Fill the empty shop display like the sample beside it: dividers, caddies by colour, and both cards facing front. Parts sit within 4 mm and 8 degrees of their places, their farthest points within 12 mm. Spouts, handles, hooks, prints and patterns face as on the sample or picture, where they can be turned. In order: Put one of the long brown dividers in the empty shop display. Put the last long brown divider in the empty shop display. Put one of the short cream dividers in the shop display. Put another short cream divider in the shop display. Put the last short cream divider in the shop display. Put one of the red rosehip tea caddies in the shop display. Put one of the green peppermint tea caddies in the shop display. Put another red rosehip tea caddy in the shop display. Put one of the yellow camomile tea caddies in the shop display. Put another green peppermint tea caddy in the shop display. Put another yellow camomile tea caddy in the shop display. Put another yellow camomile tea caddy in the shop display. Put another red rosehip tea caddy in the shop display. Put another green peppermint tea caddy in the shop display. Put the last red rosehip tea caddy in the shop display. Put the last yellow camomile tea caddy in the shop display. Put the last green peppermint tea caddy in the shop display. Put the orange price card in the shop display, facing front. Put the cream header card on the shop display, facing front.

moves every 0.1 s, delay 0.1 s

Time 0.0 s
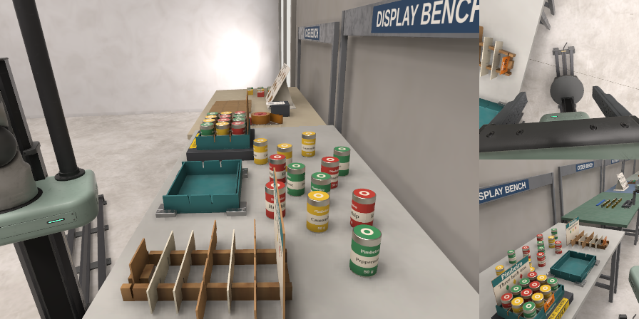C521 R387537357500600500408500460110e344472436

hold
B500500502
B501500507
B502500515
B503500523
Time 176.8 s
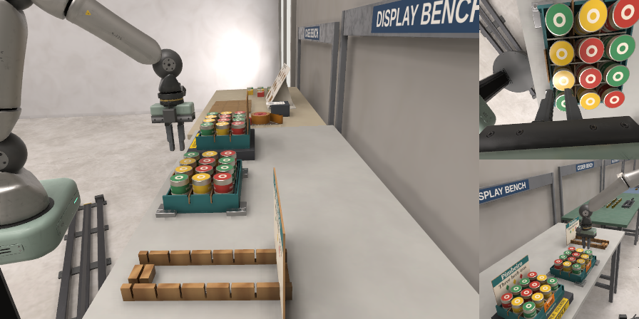C521 R453580462500600495600500495022e377476444

R532491458493500500500
R533492457493500500500
R532491456493500500500
R532491456493500500500
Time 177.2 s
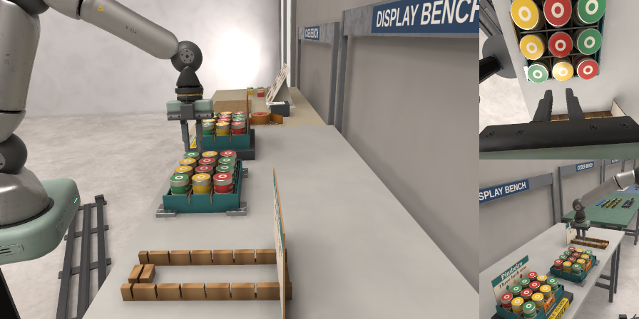C521 R467576444499599486600500495022e386478443

R532491456493500500500
R533492457494500500500
R533491458494500500500e527515499
R532491457493500500500
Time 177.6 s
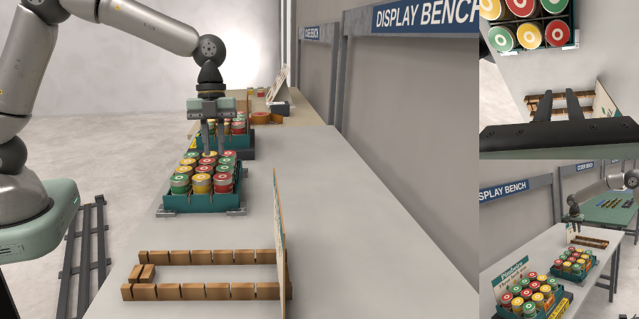C521 R483572425499597476600500495022e397484442

R532491458493499500500
R532491457493499501500
R532492457493500501500
R533493457493500500500
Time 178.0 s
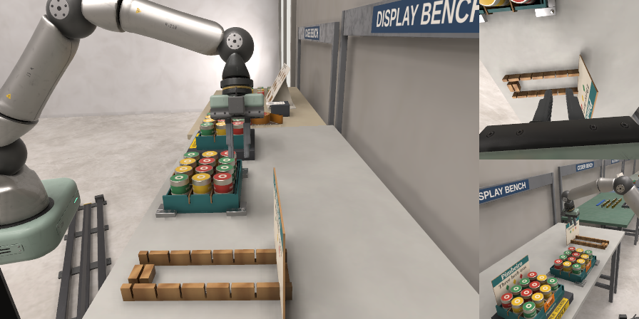C521 R497568407498594466600501496022e409492440

R530495459494500500500
R526497464495500500500
R520499473496500499500
R512500483497500499500
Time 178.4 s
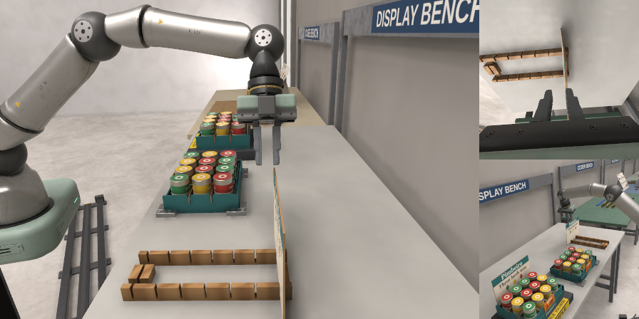C521 R510566390497591459600501495022e423504434

R506500492
R503501497499500500500
hold
R500500501
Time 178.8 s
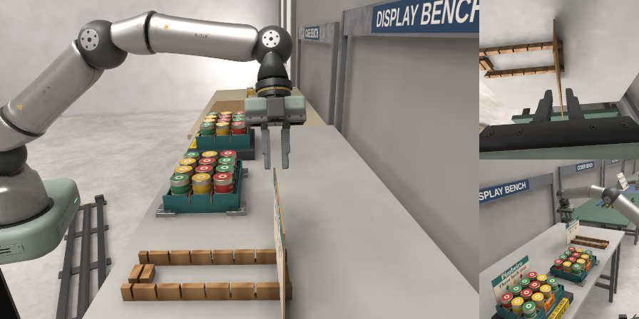C521 R513566387498590457600500495022e426508432

hold
R500504500
R499510499
R499518498
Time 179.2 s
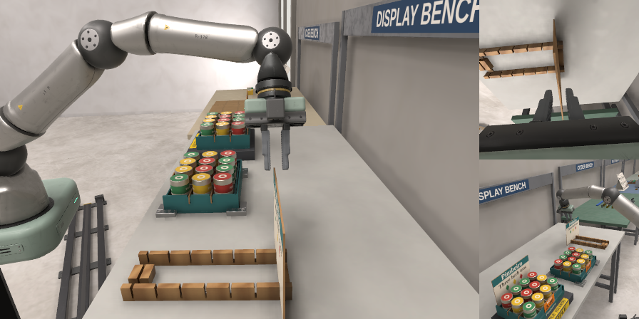C521 R513567387498590457600500495022e426508432

R499523498
R499522499500499500500
R500514500
R500506500
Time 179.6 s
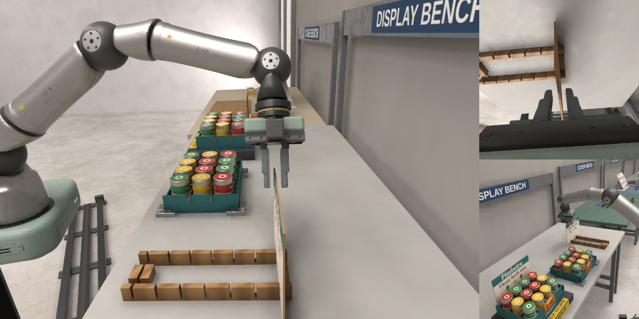C521 R513576386498590456600500496022e427509432

R500503500
hold
R500500500500500500478
hold
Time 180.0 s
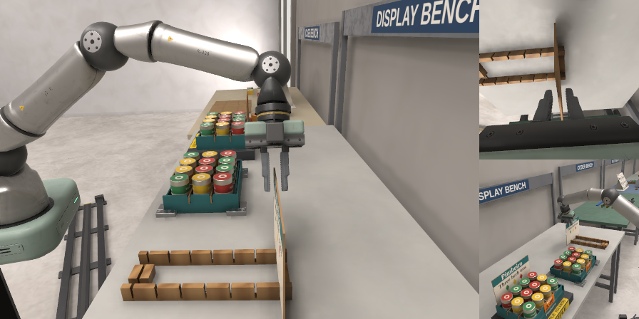C521 R513577386498590456600500496022e427509432

hold
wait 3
R500497500
R500494500
R500487500
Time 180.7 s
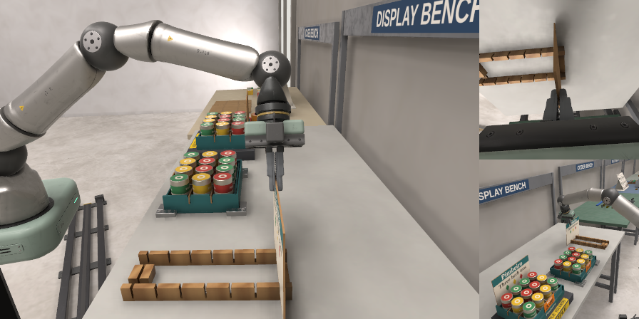C521 R513577386498590457600500496002e427509432

R500479500
R500467500
R499459501
R498452501
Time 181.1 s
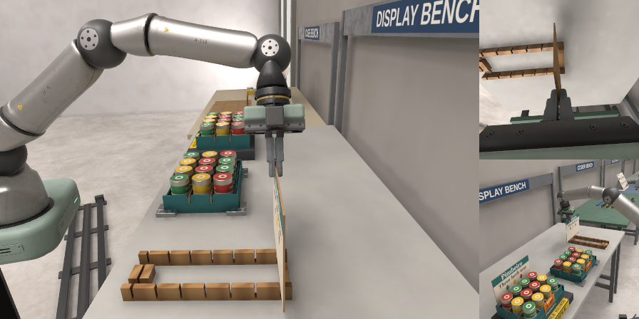C521 R513567386498590457600500496002e426508431

R496450502
R491454507
R484461513
R475470521
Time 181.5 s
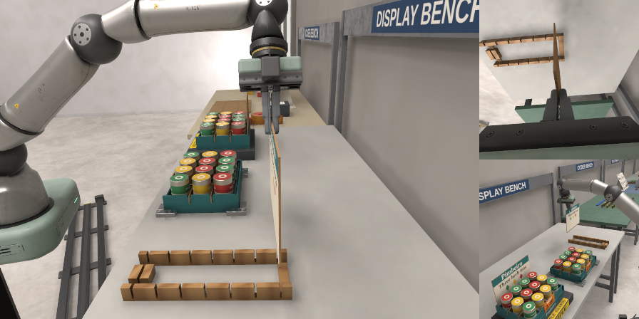C521 R510546388498590457600500496002e423505430

R468479528e466467522
R465484534
R466487538501501500500
R468488540
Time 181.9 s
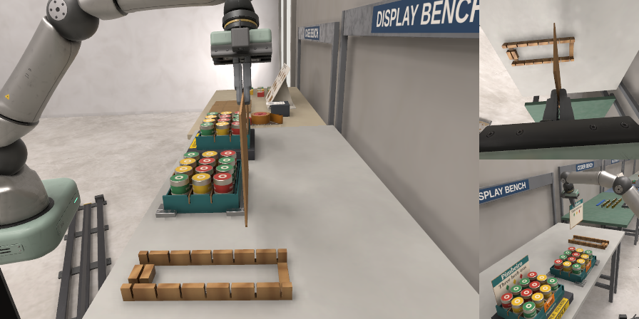C521 R497536399499590456600500496002e409491438

R472488543
R476488546
R480488548
R486489549501500501500
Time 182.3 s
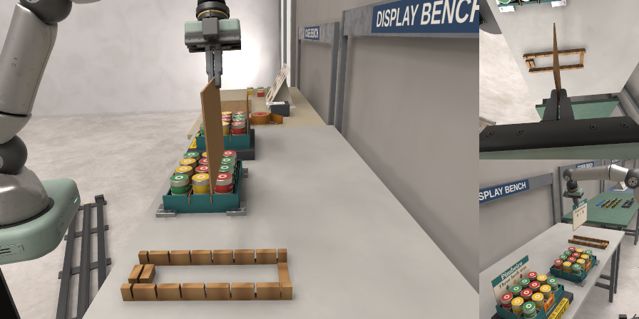C521 R484530418499590457600499495002e394482443

R492491551
R498494552
R503496552
R509497552501500500500
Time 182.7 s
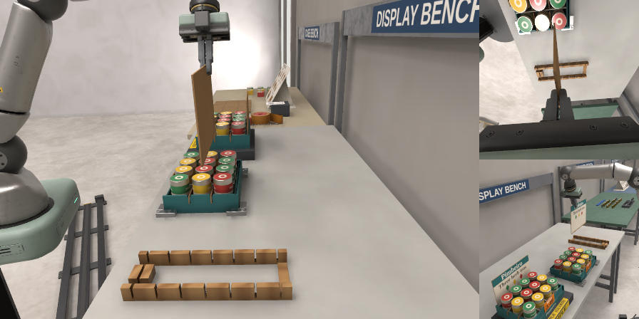C521 R479526440498591458600500495002e391482449

R513498551
R518500550
R521501548
R522507543
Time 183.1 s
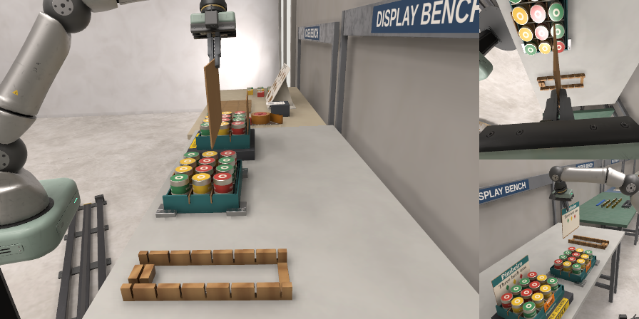C521 R483525463498591459600500495002e401490459

R520515537
R516527526
R512537516501500500500
R506545508
